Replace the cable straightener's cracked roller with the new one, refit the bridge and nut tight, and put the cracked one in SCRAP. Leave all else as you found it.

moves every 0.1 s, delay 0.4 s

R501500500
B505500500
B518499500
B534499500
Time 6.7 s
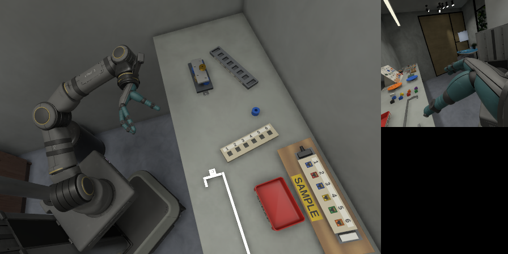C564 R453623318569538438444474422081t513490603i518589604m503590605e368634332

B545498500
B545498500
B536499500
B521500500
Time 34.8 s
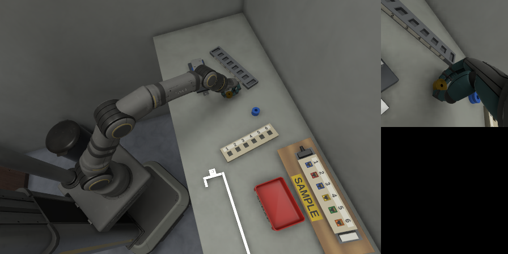C564 R519680373500600500592500540024t513520604i518557605m504557605e435616315

Rt500485500i500515500m500515500
Rt500487500i499513500m500513500
hold
hold
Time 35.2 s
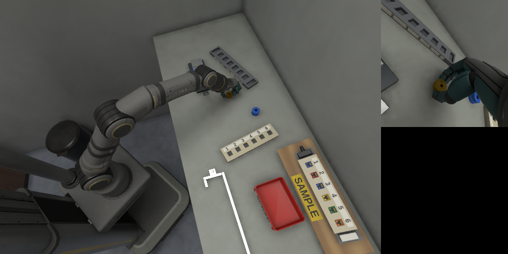C564 R519680373500600500592500540030t513518604i518560605m504560605e435616315

hold
hold
hold
hold
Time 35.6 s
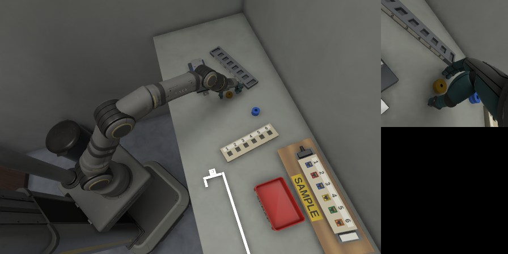C564 R519680373500600500592500540060t513503604i518575606m504575605e435616315

R500499500
R500492500
R500482500
R499469500
R496462503
R484466515500502500500
R471477527500505500500
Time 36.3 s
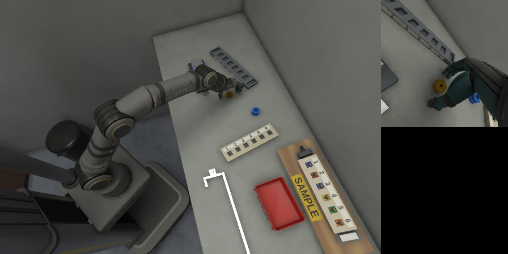C564 R519679373500600500592500540062t513502604i517576606m504576605e435615315

R462488536500507500500
R459494538500507500500
R458497539499507500500
R458498539500507500500
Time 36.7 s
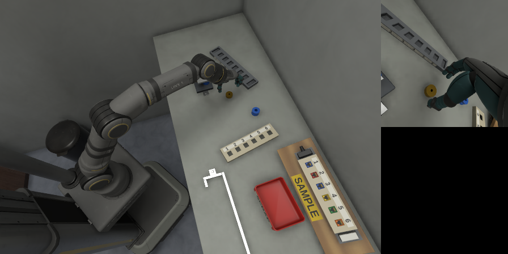C564 R517667375500600500592500539062t513502604i517576606m504576605e432614314

R460500537500507500500
R465502533500506500500
R477510522e496506511
R489518510
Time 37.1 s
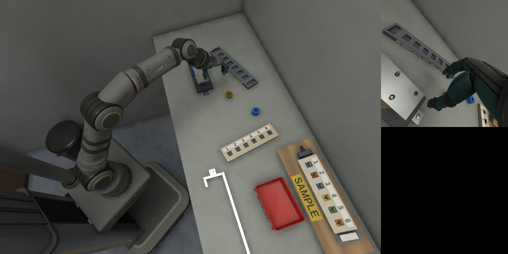C564 R503664389500600500595500531062t513502604i517576606m504576605e425613321

R498520502
R499517500
R500510500
hold
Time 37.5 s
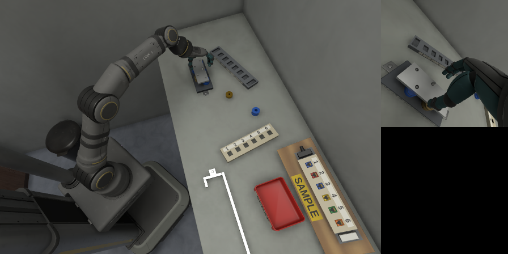C564 R490665401501600500597500524062t513502604i517576606m504576605e421615327

hold
hold
R500500499t500504500i500498500m500497500
R500501499t500506500i500496500m500495500
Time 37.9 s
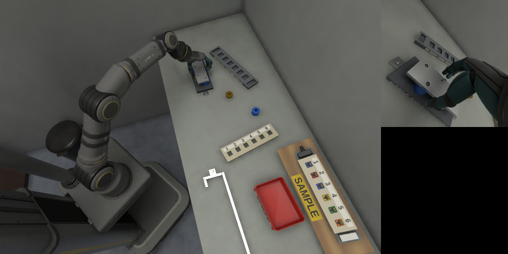C564 R489672402500600500597500524062t513502604i517576606m504576605e422615328

Rt500506500m500495500
R501500499t500506500i500496500m500495500
Rt500505500i500496500m500495500
Rt500505500i500496500m500495500
Rt499500500i500495500m500495500
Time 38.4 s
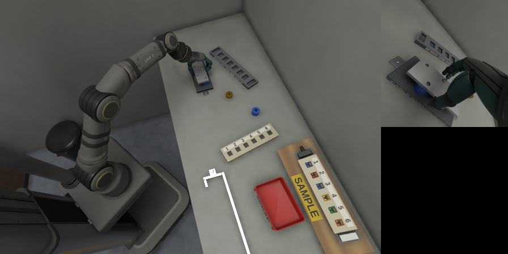C564 R489672402500600500597500524057t513505604i517575605m504574605e422615328

Ri500495500m499500500
Rt500499500i500495500m500501500
Rt501511499m500497499
R500496500t501522496i500490498m500492498
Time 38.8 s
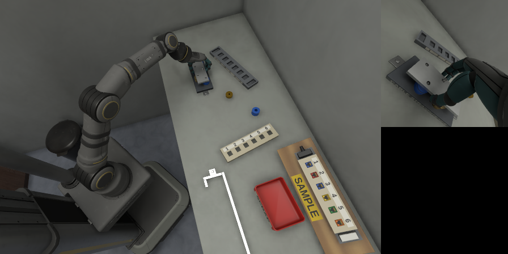C564 R490672402500600500597500524046t513510604i517569605m504568605e422615328

R500493500t502530494i500484497m500490498
R500489500t502527494i500483497
R500486499t502528493i500481496m500488497
R500483499
R498482498
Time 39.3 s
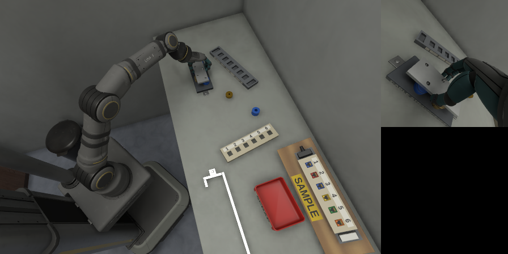C564 R489672402500600500597500524043t513512604i517567605m503567605e422615328

R489485497
R479491494
R469497492
R463501489
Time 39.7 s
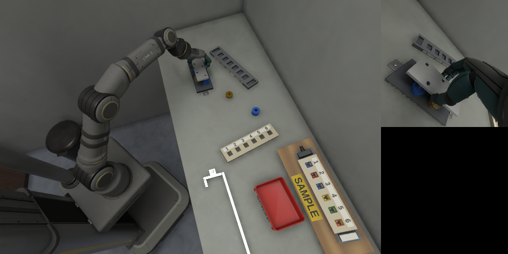C564 R489667402500600500597500524042t513512604i518567605m503567605e421615327

R459503488
R458505489
R463512490
R470521492
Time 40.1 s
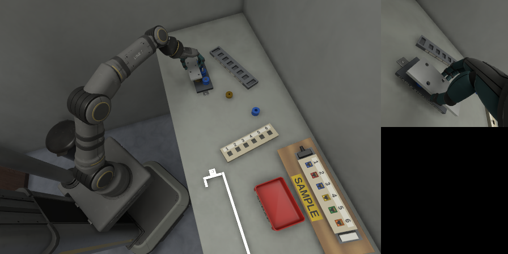C564 R481664400500600500597500524042t513512604i518567605m503567605e417611324

R482530494500501501500
R492533498
R498528499
R500519500
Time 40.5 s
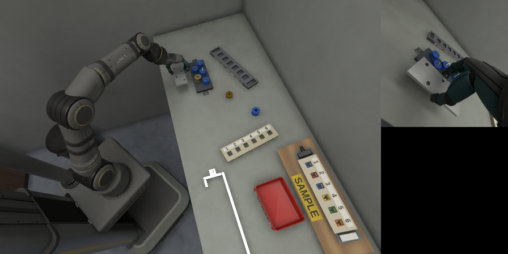C564 R466667396501600500597499524042t513512604i518567605m503567605e410605318

R501513499
R501508500
R501505500
hold
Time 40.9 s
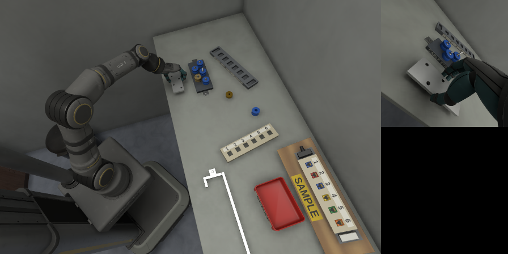C564 R463678395500600500597500523042t513512604i518567605m503567605e409605318

hold
Rt501522496i499486498m501492499
Rt500507500i500495500m500497500
Rt500499500i500501500m500501500
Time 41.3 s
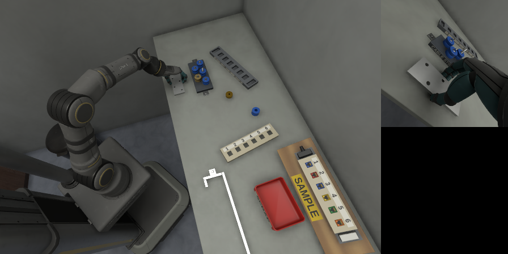C564 R463681396500600500597500523043t513512605i518567605m503567605e409606319

Rt500499500i500501500
Rt500499500i500502500m500502500
Rt500499500i500503500m500503500
Rt500494500i500506500m500506500
Ri500508500m500508500
Rt500495499m500507500
Rt500499500m500506500
Rt500501500i500498500
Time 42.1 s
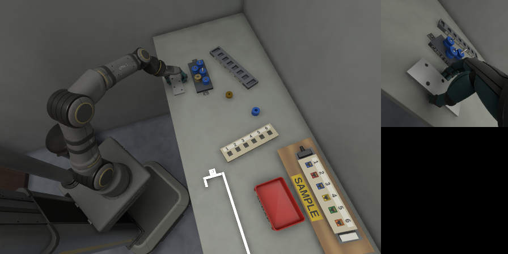C564 R463681396500600500597500523048t513509605i518569605m503569605e409606319

hold
R501499500m500501500
R501491499t500501500
R501480499i500499500m500498501
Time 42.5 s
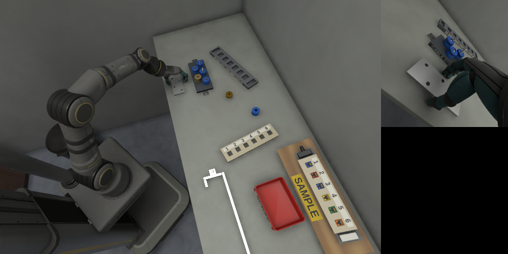C564 R463681395500600500597500523060t513504604i518576605m503576605e409606319

R501466499501502499500m500496500
R502457500502504499500m500495500
R505463499504510498500
R508474499506516497500
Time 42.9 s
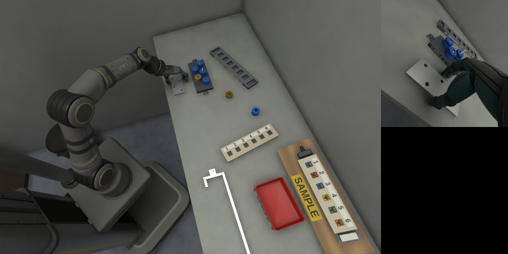C564 R463680395500600500597500523059t513505605i518574606m503578605e409606319

R509487499507519496500
R508495499508520495500
R509499499508520495500
R509500499508520495500
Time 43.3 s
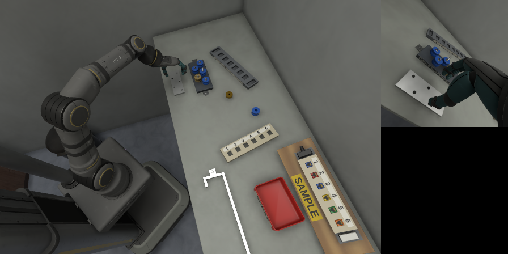C564 R464666395502600504599498515056t513505605i518573605m503573605e408604316

R509500499508520496500
R509501499508520496500
R509500499508520496500
R509501499508520495500
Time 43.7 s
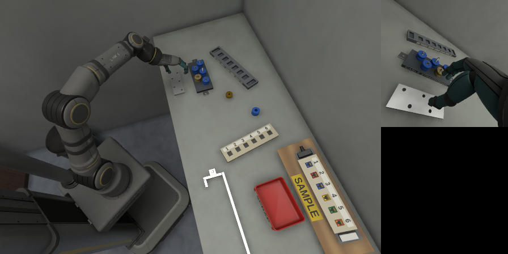C564 R467664395510599512599491489056t513505605i518573605m503573605e407605318

R508500499508520495500
R508501499508520495500
R509501500508520496500
R509501500508520496500
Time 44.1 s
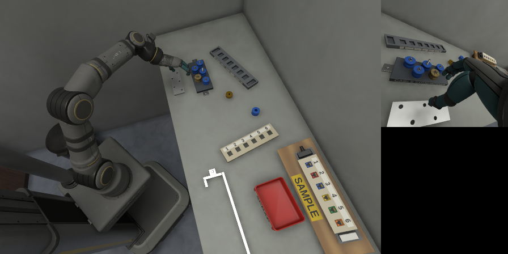C564 R471664395519596518592489463056t513505605i518573605m503573605e407607322

R509500499508520496500
R508500499508520495500
R508500500508520495500
R509501500508520496500
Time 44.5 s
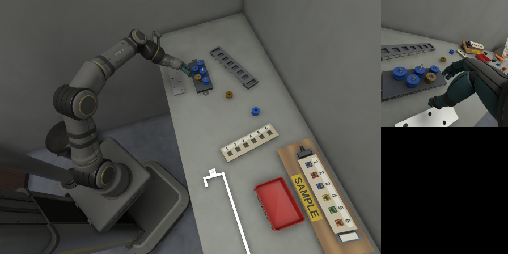C564 R474664395530593521578488439056t513505605i518573605m503573605e407610327

R509501500508520496500
R509501500508520496500
R508501500507519496500
R508501499506517496500
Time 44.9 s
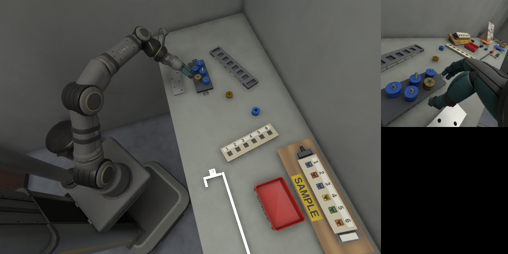C564 R477664395542588521559491420056t513505605i518573605m503573605e408614333

R506504499505512497500
R504507500504508498500
R502506500502504499500
hold
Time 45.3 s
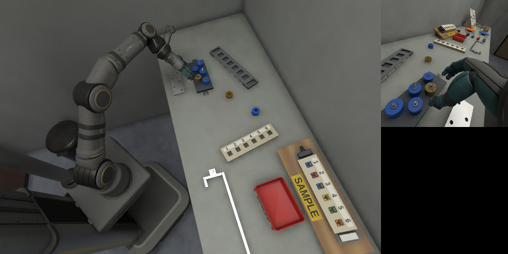C564 R480665395551584518537497407056t513505605i518573605m503573605e411621339

hold
hold
R505503499t500505500i500496500m500495500
R508506499t500509500
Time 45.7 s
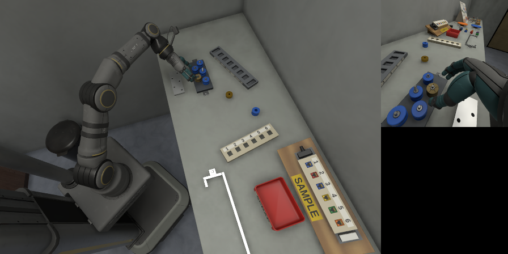C564 R482667395555582516528500404056t513505605i518573605m503573605e412625341

R511509499t500504500i500496500m500495500
R511509498t500504500i500495500m500495500
R510510498t500503500i500495500m500496500
R508510499i500498500m500499500
R505510499t501512498i500493499m500496499
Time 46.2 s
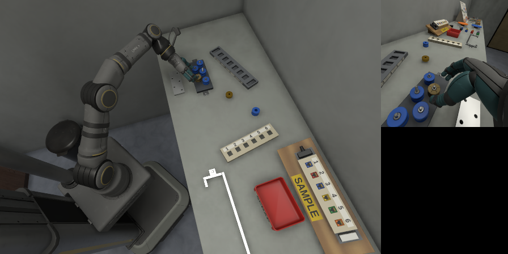C564 R483668395555582516528500404047t513511605i518570605m503569605e413625342

R502510499t500501500i500498500m500499500
R501510499t500510498i500492499m500495499
R500510500t499496500i500502500m500501500
Rt499496500
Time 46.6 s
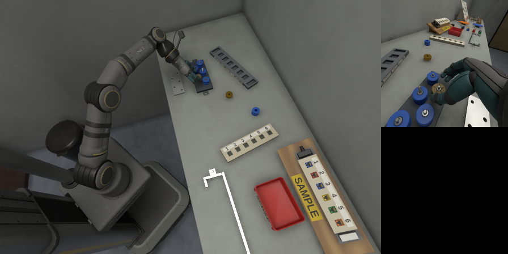C564 R487672394555582516528500404039t513514605i518565606m503565605e415627342

R501503499t499494501m500502501
Rt500497501
Rt500499500
Rt500501500
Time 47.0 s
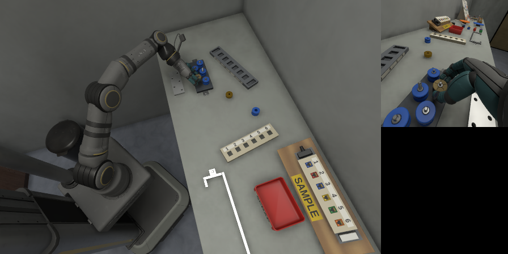C564 R487676394555582516528500404032t513518604i518561605m503563605e415628343

Rt500504500i500498500m500497500
Rt500505500i500496500m500495500
Rt500505500i500496500m500495500
Rt500505500i500496500m500495500
Rt500499500i500496500m500495500
Rt500499500i500496500m500495500
Ri500496501m500499500
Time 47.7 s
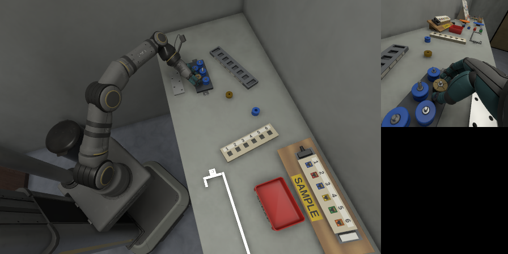C564 R487676394555582516528500404033t512516605i518562605m503562605e415628343

Ri500496501
Ri500495500
Rt501506499i500496499m500497499
Rt501515497i499492497m500494498
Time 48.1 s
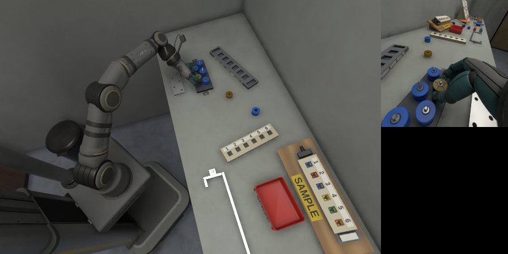C564 R487676394555582516528500404028t512517605i518557605m503556606e415628343

Rt502522494i499488495m500492497
Rt502522494i499487495
R500497501t502522494i500486495m501493498
R499493501
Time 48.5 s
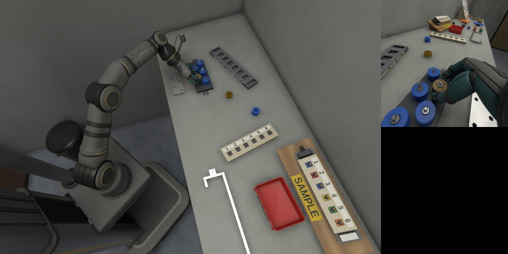C564 R487676394555582516528500404026t512516605i518555606m503556605e415628343

R499488501t501515497i500490497m501495499
R500484501t501517496i499488497m500493498
R500483501t502519495i498487496m500492497
R500482500t502521494i498485495
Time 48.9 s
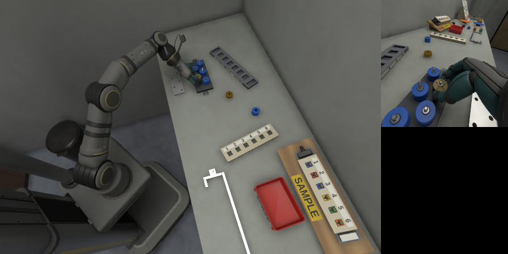C564 R487676394555582516528500404023t513519604i518554605m503554605e415628343

R500482500m500491496
R501482500t502518495i500487495m500493497
R501488500t502515497i500489497m500494498
R501494500
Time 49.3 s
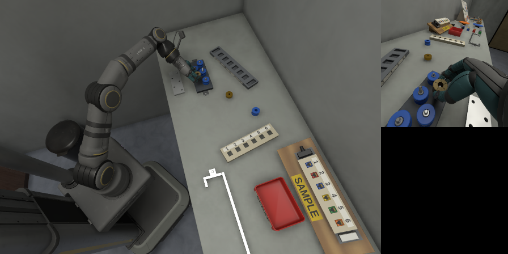C564 R487671394555582516528500404023t512519604i518555606m503555606e415628343

hold
Rm501495498
hold
R501498498
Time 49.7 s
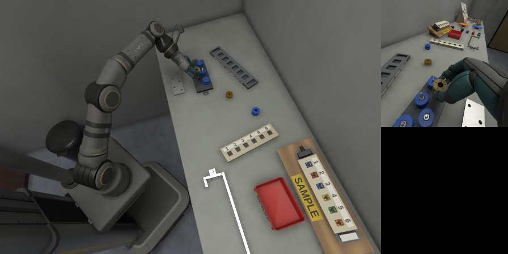C564 R487665395555582516528500404023t512519605i518554605m503554605e415627342

R504491492
R510483484500501500500
R519480472500503500500
R528483462500505500500
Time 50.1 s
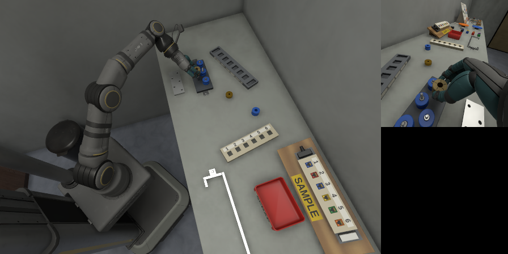C564 R487665395555582516528500404024t513518605i518554606m504554605e415627342

R535490455500506500500
R538496452500508500500e514487480
R539499451500508500500
R540500451500508500500
